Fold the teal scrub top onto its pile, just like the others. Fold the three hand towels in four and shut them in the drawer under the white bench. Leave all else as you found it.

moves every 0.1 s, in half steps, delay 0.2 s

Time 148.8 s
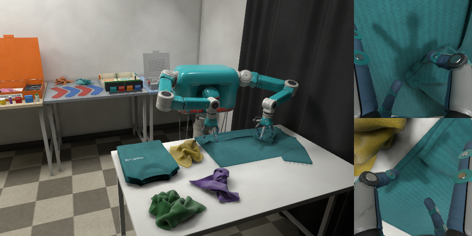C523 R558681614500600500594500535060t500463623i590500614m500537623r404500609e489619598 L651685635500600500413500549060t500537623i595500610m500464623r404500609e700619687

R506496501 L503496511500498500500 B504477494
R504498500500498500500 L502498508500498500500
R505498503 L504498509500498500500
R504496505498498499500 L503498511500498500500
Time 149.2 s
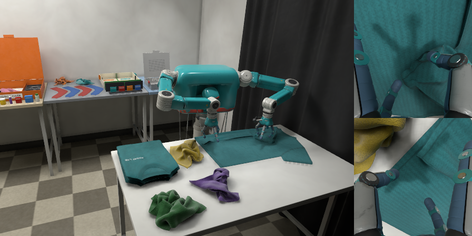C523 R559681614500600501593500535060t500463623i590500614m500537623r404500609e489619599 L651685636500600500413500549060t500537623i595500610m500464623r404500609e701618686

R503498502 L503496506500498500500
R502498501500498500500
hold
L499498502
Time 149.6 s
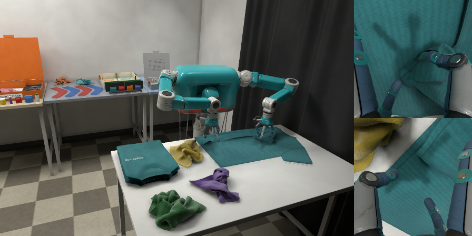C523 R559681615500600500593500536060t500463623i590500614m500537623r404500609e490619599 L652685637500600500412500548060t500537623i595500610m500464623r404500609e701617688

hold
R500498500 L499498502
hold
R499496502 B500500500
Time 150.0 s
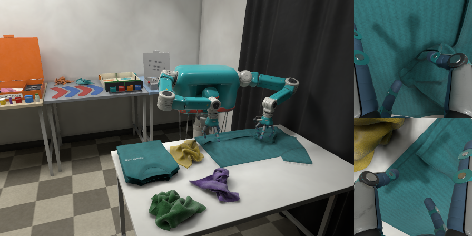C523 R559680615500600500593500537060t500463623i590500614m500537623r404500609e490619599 L652685637500600500412500548060t500537623i595500610m500464623r404500609e701617688

Re500502500 L500496500e500502500
R497494505e499508497 L498494503e501506498
R503496502e503512495 L503496504e503508504
Re503516495 L503498502e503510506
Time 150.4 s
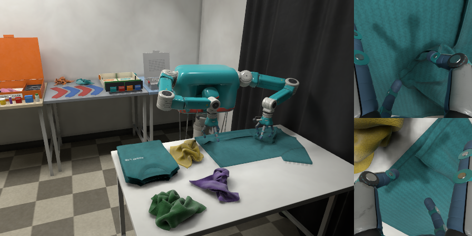C523 R558680616500600500593500536060t500463623i590500614m500537623r404500609e489619600 L651685638500600500413500548060t500537623i595500610m500464623r404500609e701617687

R501494503e502514497 Le502510504
R497496505e500514496 L498496503e501514498
R498500499e499510497 Le500514496
Re497508498 L499500495
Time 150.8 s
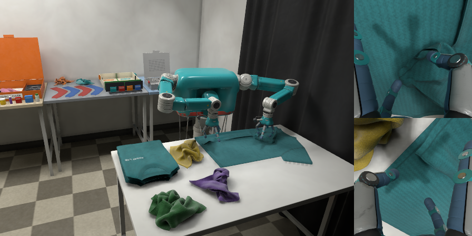C523 R559680616500600500593500537060t500463623i590500614m500537623r404500609e490622598 L652685638500600500412500548060t500537623i595500610m500464623r404500609e702620689

R499496502
hold
hold
hold
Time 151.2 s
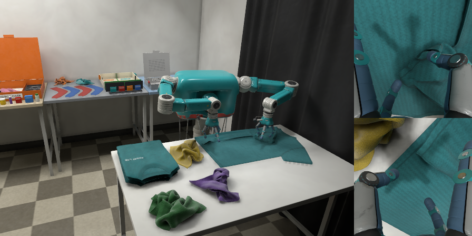C523 R559680615500600500593500537060t500463623i590500614m500537623r404500609e490623598 L652685637500600500412500548060t500537623i595500610m500464623r404500609e702621688

hold
E506500
E521500
E534500
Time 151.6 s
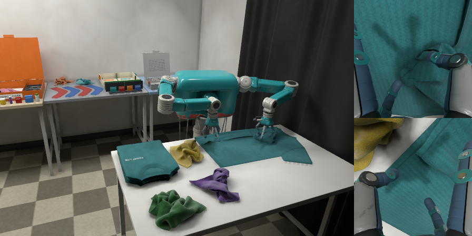C523 R559680615500600500593500537060t500463623i590500614m500537623r404500609e490623598 L652685637500600500412500548060t500537623i595500610m500464623r404500609e702621688

E533500
hold
hold
hold
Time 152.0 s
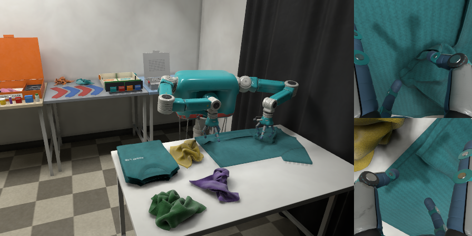C523 R559680615500600500593500537060t500463623i590500614m500537623r404500609e490623598 L652685637500600500412500548060t500537623i595500610m500464623r404500609e702621688

hold
hold
hold
R500498500 L502498501
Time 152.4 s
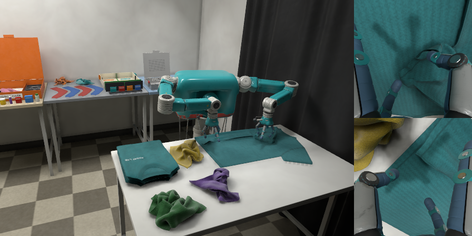C523 R559680615500600500593500537060t500463623i590500614m500537623r404500609e490623598 L652685637500600500412500548060t500537623i595500610m500464623r404500609e702621688

R503498492 L508498493500496500500
R506498482 L516498482500492500500
R510498470 L526498467500486500500
R515498461 L536498454500480500500
R520500452 L546496444500476500500
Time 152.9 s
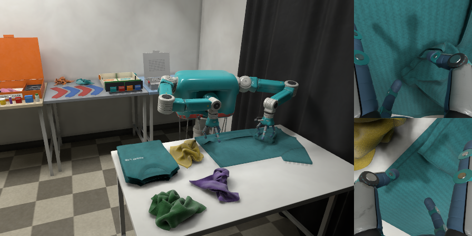C523 R560680612500600500593500537060t500463623i590500614m500537623r404500609e490623598 L655685634500600500410500544060t500537623i595500610m500464623r404500609e702621687

R522502446 L551498438498472499500
R521502443 L552498436498470499500
R523502442 L553498435500470500500
R521504443 L552500436500470500500
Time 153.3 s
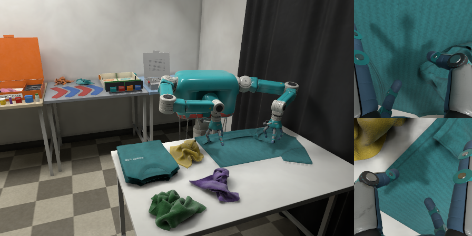C523 R565681601500600500593500537060t500463623i590500614m500537623r404500609e493623598 L664685622500600500404500526060t500537623i595500610m500464623r404500609e701624683

R520506445 L552500436498468499500
R519508446 L551500438498468499500
R520508448 L549500437498468499500
R519510449 L548500438498468499500
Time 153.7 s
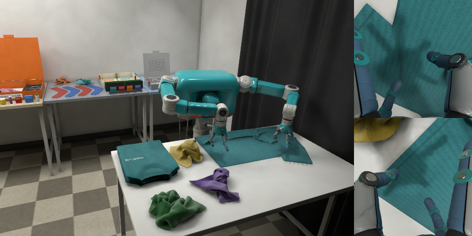C523 R569683589500600501593500537060t500463623i590500614m500537623r404500609e499624599 L676686608500600500400500503060t500537623i595500610m500464623r404500609e698627675

R518512451497500500500 L548500438498470499500
R517514452 L548502441498470499500
R518516453 L547506443498472499500
R513524460496502499500 L539518449497478498500
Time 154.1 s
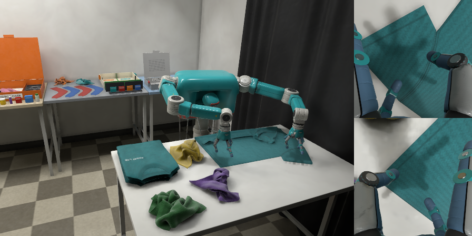C523 R574686576500600500593500537060t500463623i590500614m500537623r404500609e506626600 L688687593500600500403500477060t500537623i595500610m500464623r404500609e693630665

R512528469494502498500 L532528459495484496500
R507526478494500498500 L523526470495490496500
R505518486 L515518481496494499500
R502508494 L506508492
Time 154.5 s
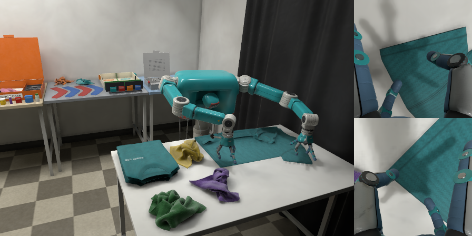C523 R576692569501600497593500536060t500463623i590500614m500537623r404500609e512629602 L695692583501600498406500465060t500537623i595500610m500464623r404500609e688633657

L503500500
hold
hold
R500504500502500501500 L505504504502500501500
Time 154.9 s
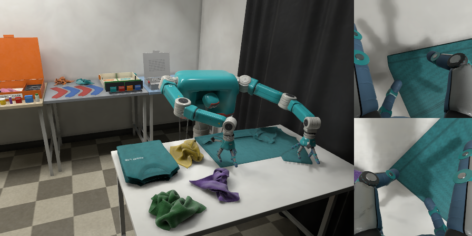C523 R577694568501600497593500537060t500463623i590500614m500537623r404500609e513629603 L696693582501600497407500464060t500537623i595500610m500464623r404500609e687634656

R500510500 L512510507504500501500
R502516501504500501500 L512516507504500501500
R502518501504500501500 L506516505
R500520503 L502520504502500501500
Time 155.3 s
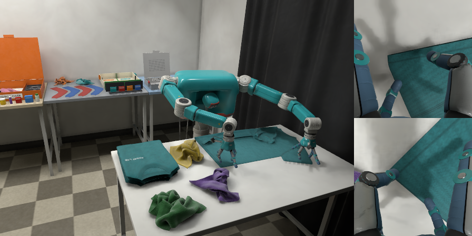C523 R577695568500600498593500537060t500463623i590500614m500537623r404500609e515631604 L698695583501600499407500464060t500537623i595500610m500464623r404500609e686635655

R500518503 L500518503
R499510502 L499510502
R499504502 L499504502
hold
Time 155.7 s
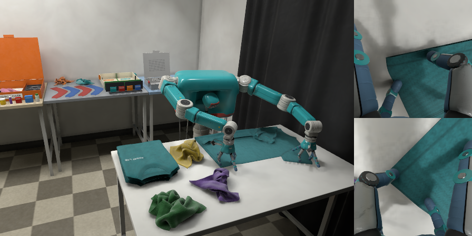C523 R577699568500600500593500537060t500463623i590500614m500537623r404500609e516633605 L698699583500600500407500464060t500537623i595500610m500463623r404500609e685636654

Rt500503500i506500495m500498500 Lt500498500i502500498m500502500
Rt500507499m500490498r501500500 Lt500493499i501500499m500511498r501500501
Rt500515496i502500498m500479494r503500503 Lt500485496i498500501m500522493r505500504
Rt500519494i497500502m500473490r506500505 Lt500480493i496500503m500529489
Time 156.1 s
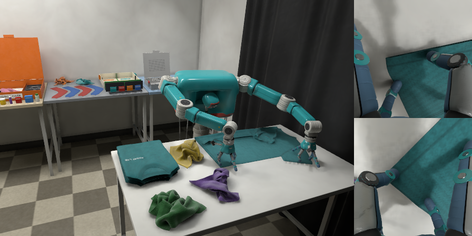C523 R577699568500600500593500537059t500464623i592500613m500536623r404500609e516633605 L698699583500600500407500464059t500536623i594500610m500464623r404500609e685636654

Rt500513496i494500505m500482494r506500505 Lt500486496i494500504m500519494r505500504
Rt500505500i495500504m500495500r506500505 Lt500495500i496500503m500506500r505500504
Rt500499502i499500501m500503504 Lt500501503i499500500m500497504r505500503
Rt500496503i501500499m500507505r501500500 Lt500505503i504500497m500492505r501500501
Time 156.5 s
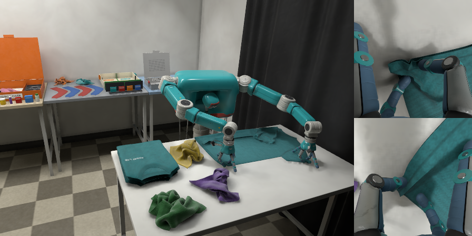C523 R577700568500600500593500537018t500482618i588500616m500512615r410500614e516633605 L698700583500600500407500464015t500517617i587500616m500489615r409500613e685637654

Rt500491503i506500495m500512504r495500496 Lt500510503i509500493m500486505r496500497
Rt500488504m500515504r491500493 Lt500512503i509500493m500483505r492500494
Rt500488503i507500494m500515503r491500493 Lt500523504i510500492m500497502
Rt500489502i505500496m500513502 Lt500523503i505500495m500514495r499500499
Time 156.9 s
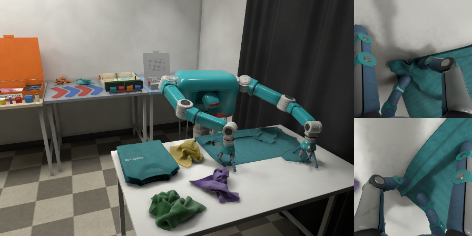C523 R577700568500600500593500537033t500476621i588500615m500522621r409500613e516633605 L698699583500600500407500464032t500525621i589500615m500479620r408500612e685636654

Rt500491502m500511502 Lt500495497i501500499m500540484r504500503
Rt500491502m500510502 Lt500492497i496500503m500531490r505500504
Rt500495501i506500495m500505501 Lt500492498i495500504m500517497r505500504
Rt500504499i504500496m500492498r501500501 Lt500498502i504500496m500467510r495500496
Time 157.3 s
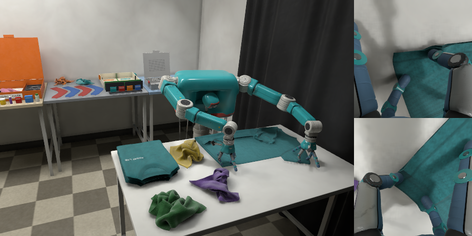C523 R577699568500600500593500537046t500470622i591500613m500530622r404500609e516633605 L698699583500600499407499464022t500534622i592500612m500499615r408500612e685636654

Rt500512496i501500499m500481494r503500503 Lt500499503i506500495m500462511
Rt500519493i497500503m500473488r506500505 Lt500499503
Rt500516494i495500504m500478490r507500505
Rt500492504i499500501m500512505r503500502 Lm500489501
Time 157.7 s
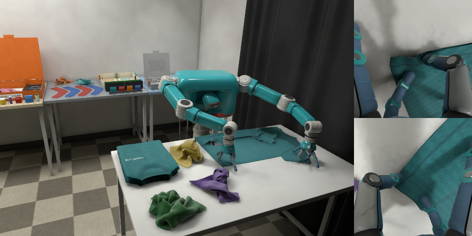C523 R577700568500600500593500537022t500480619i593500611m500516618r406500611e516633605 L698699583499600499407499464036t500528623i595500609m500479622r405500609e685636654

Rt500485507i503500497m500521510r495500495 L502498501500500500500m500491501
Rt500485506i505500496 Lt500502501m500492501
Rt500490503m500511503 Lt500503501
Rt500492502m500508502r498500498
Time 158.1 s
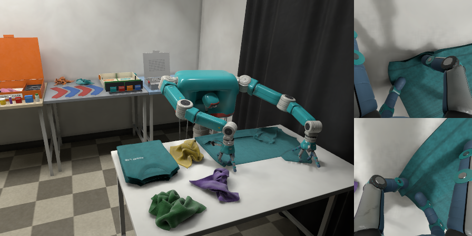C523 R577699568500600500593500537033t500476622i591500613m500523622r407500610e516633605 L698699583499600499407499464044t500528624i596500608m500470623r404500609e685636654

Rt500492502i503500497m500509502 Lt500503500
Rt500491501i503500497m500508502r500500501
Rt500491501m500508502 Lm500498501
Ri502500498m500508502r499500500
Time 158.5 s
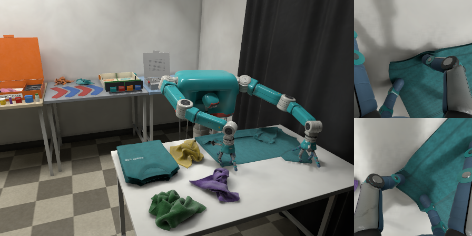C523 R577699568500600500593500537039t500474622i594500611m500526622r405500608e516633605 L698699583499600499407499464046t500528624i596500608m500469623r404500609e685636654

Rm500509502 Lt500502500
R499504502t500501501m500499501 L499500502t500497500m500504501
R499506502t500502501i503500497m500497501 L499504502m500504500
Rt500509501 Lt500495500m500505500
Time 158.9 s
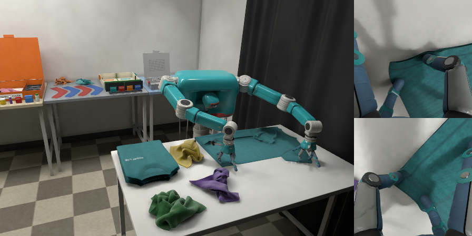C523 R577699568500600500593500537045t500469622i593500611m500527622r404500609e516633605 L698699583500600499407499464047t500529623i596500608m500469623r404500609e685636654

Rt500503501m500497501 Lt500496500m500505500
Rt500504500m500497500 Lt500494498i499500501m500508498
Rt500503499m500495499 Lt500485494i496500504m500520492r502500502
Rt500513495i501500499m500482492r502500502 Lt500479490i495500504m500528485r505500504
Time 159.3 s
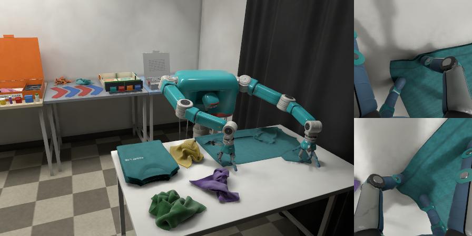C523 R577699568500600499593500537035t500475623i593500612m500524623r404500609e516633605 L698699583500600499407499464036t500524623i596500608m500475623r404500609e685636654

Rt500520490i499500501m500472484r505500504 Lt500486493i495500504m500519490r507500505
Rt500519490i496500503m500474484r507500506 Lt500496499i495500504m500505499r506500505
Rt500509496i495500504m500487493 L500496500t500502502i495500504m500497504r505500504
Rt500504500i495500504m500495499r505500504 Lt500503503i495500503m500495505r505500503
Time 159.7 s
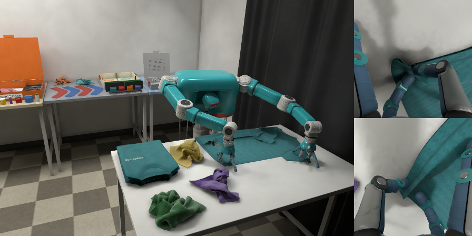C523 R577700568500600500593500537003t500489617i591500613m500506615r407500611e516633605 L698700583499600500407499464001t500509617i591500613m500494614r410500613e685637654

Ri495500503r505500504 Lt500504503i499500501m500493505r501500500
Rt500504500i497500502m500496500 Lt500507503i505500496m500491504r495500496
Rt500503500i498500501m500498501r503500502 Lt500508503i509500493m500490504r490500492
Rt500502501i496500502m500500502 Lt500508503i505500496m500491503
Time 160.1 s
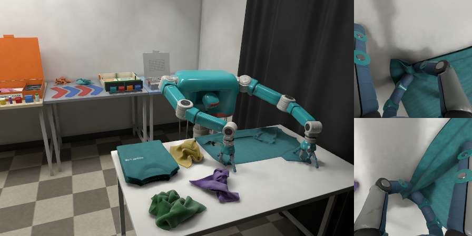C523 R577700568500600500593500537003t500489619i585500617m500505616r413500616e516633605 L698700583499600499407499464010t500512620i588500615m500489620r414500616e685637654

Ri497500502m500501503 Lt500507502m500492503
Rt500501501i499500501m500501503r499500499 Lt500503502i504500497m500495502
Rt500498501i503500498m500503502r496500497 Lt500496499i502500498m500504499r499500500
Rt500495502i507500495m500506502r493500495 Lt500489496i499500500m500513494r502500502
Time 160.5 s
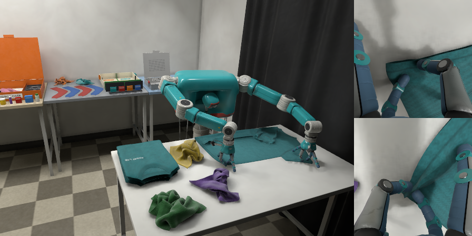C523 R577700568500600500593500537003t500490620i583500619m500507619r415500618e516633605 L698699583499600499407499464024t500519622i594500611m500482622r405500609e685636654

Rt500493503i512500490m500509503r490500492 Lt500484492i497500503m500521488r505500504
Rt500493503i511500491m500509503 Li495500504m500518490r505500504
Rt500492503m500509503 Lt500495498i495500503m500507497r505500504
Rt500495502i504500497m500505502 Lt500495498i496500503m500507497r505500504
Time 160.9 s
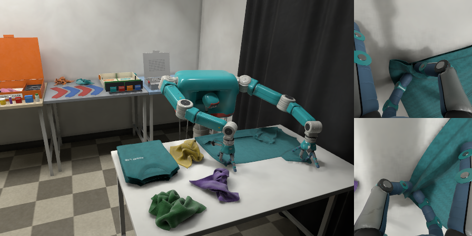C523 R577700568500600500593500537009t500489621i590500613m500511621r407500612e516633605 L698700583499600500407499464002t500509618i591500613m500493617r407500611e685637654

Rt500501500i501500500m500496499 Lt500491495i496500503m500513492r505500504
Rt500507497i497500502m500488494r500500499 Lt500491495i494500504m500512493r506500504
Rt500513494i495500504m500481489r502500502 Lt500493497i497500502m500509496r506500504
Rt500515491i493500506m500479485r504500503 Lt500492496i499500500m500510495r506500504
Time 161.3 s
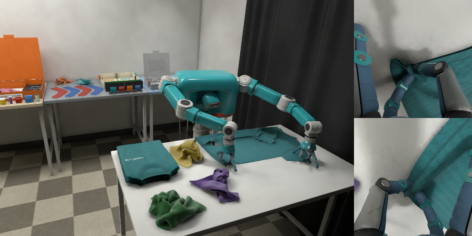C523 R577700568500600500593500537011t500488621i596500608m500512621r407500612e516633605 L698700583499600500407499464001t500509619i586500617m500494617r412500615e685637654

Rt500515491i494500504m500478484r504500503 Lt500487492i500500499m500517489r506500503
Rt500515490i496500503m500477483r504500503 Lt500484490i499500501m500520486r504500502
Rm500477482r505500503 Lt500483489i496500502m500522484
Ri496500503m500476482 Li495500503m500522483r503500502
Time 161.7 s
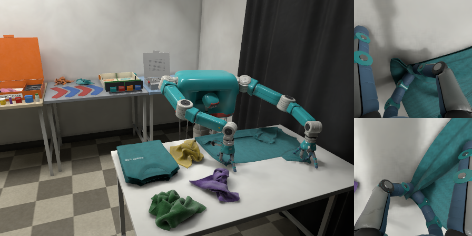C523 R577700568500600500593500537001t500493619i587500616m500507619r412500615e516633605 L698700583499600499407499464001t500508620i583500618m500494619r420500620e685637654

Ri498500501 Lt500482488i498500501m500523482r504500502
Rr504500502 Li498500501r503500501
Rt500516489r505500503 Lr501500500
Rm500476481 Lm500524481r502500501
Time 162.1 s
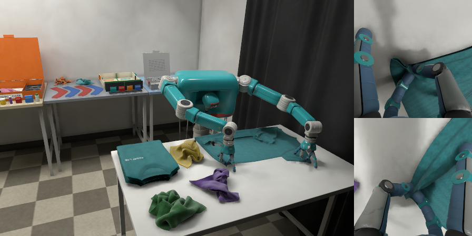C523 R577700568500600500593500537001t500492619i584500618m500507619r417500618e516633605 L698699583499600499407499464001t500508620i580500620m500494619r422500621e685637654

Rr504500502 Lt500482487
Rr502500501 Li499500500
hold
Rr501500500 Li499500500
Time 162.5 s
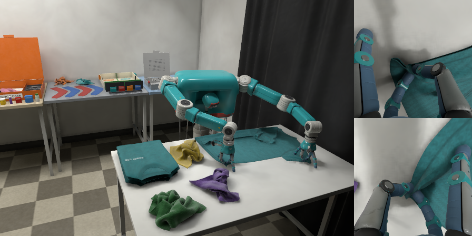C523 R577700568500600500593500537001t500493619i582500620m500507619r423500621e516633605 L698699583499600500407499464001t500507620i576500622m500493619r423500621e685637654

Li498500501
Rr501500500
Rr502500501 L499498502i498500501
R499496502 L499492502
R498490503 L500484503
R498482503 L499470504r501500500
R498476506 L497460508
R497472508 L496454512498500499500r501500500
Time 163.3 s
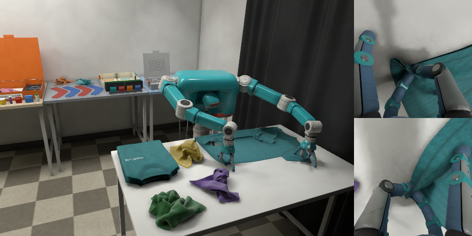C523 R577699568500600500593500537001t500493619i581500620m500507619r425500622e515632604 L698698583499600500407499464001t500507620i575500622m500493619r424500622e686635655

R495472509498500499500 L495450516
R495476509496500499500 L494448518497500498500
R496480512496500499500 L492448519495500496500
R496480512494500498500 L491450521494500498500
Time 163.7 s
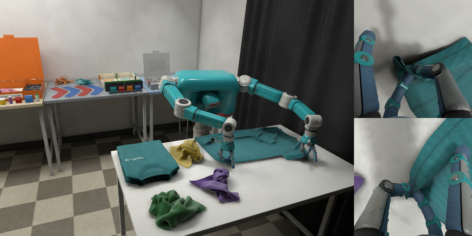C523 R576694569501600499593500537001t500493619i581500620m500507619r425500622e512630603 L697688586500600499407500464001t500507620i575500622m500493619r425500622e690631659

R495482514495500496500 L490452525496500499500
R495482514495500496500 L489454527496500499500
R495484514494500498500 L490456530494500498500
R495484516491500498500 L488458531494500498500
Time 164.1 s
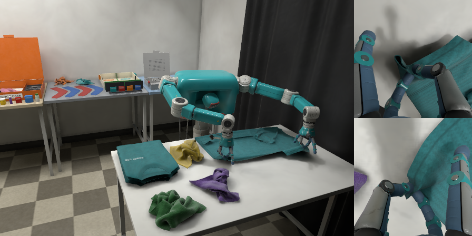C523 R575691571502600495593500537001t500493619i581500620m500507619r425500622e507628601 L695678590502600495407500464001t500507620i575500622m500493619r425500622e695627666

R494484518491500495500 L487458536494500498500
R493486515491500495500 L486460537494500498500e518470542
R492488517492500497500 L485464539492498497500
R494488518492500497500 L484468541491500498500
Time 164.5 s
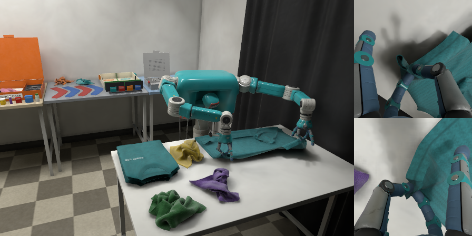C523 R574688574505599489593500536001t500493619i581500620m500507619r425500622e502627600 L693670597504599490407500464001t500507620i575500622m500493619r425500622e699622675

R492490519491500495500 L484470543493500499500
R492492519490500497500 L483474545493500499500
R492494519490500497500 L483478548492500497500
R492494519488500496500e482492497 L483482548491500495500
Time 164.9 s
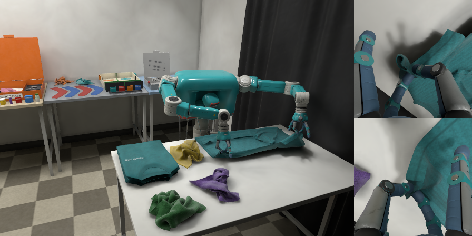C523 R573686578507598482593500537001t500493619i581500620m500507619r425500622e498626599 L689663605506599484407500464001t500507620i575500622m500493619r425500622e702616685

R492496519488500496500 L482484549490500497500
R492496519488500496500 L482486549491500498500
R492496519489500494500 L480488548491500498500
R492496517491500495500 L481492544492500497500
